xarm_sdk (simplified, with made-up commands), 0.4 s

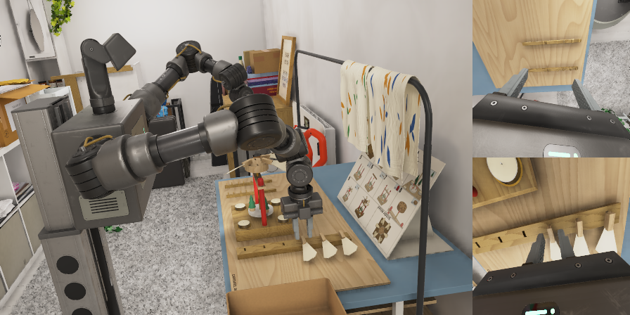R 568 -113 798, 2 8 -100, 100 -1 2, 27. L 467 367 931, 0 0 -100, -96 28 0, 88. Base. Camera 349 -1137 1407, 5 95 -32, 99 -8 -11
right.set_servo_cartesian([568.3, -113.4, 797.9, 178.9, -4.8, 89.6])
right.set_gripper_position(207)
left.set_servo_cartesian([466.8, 366.8, 931.2, 179.9, -0.1, -106.3])
left.set_gripper_position(677)
base.move(0.0, 0.0, 0.0)

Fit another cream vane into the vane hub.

right.set_servo_cartesian([568.4, -113.5, 781.7, 178.8, -5.1, 89.7])
right.set_gripper_position(211)
left.set_servo_cartesian([467.0, 366.6, 931.2, 179.9, 0.0, -106.3])
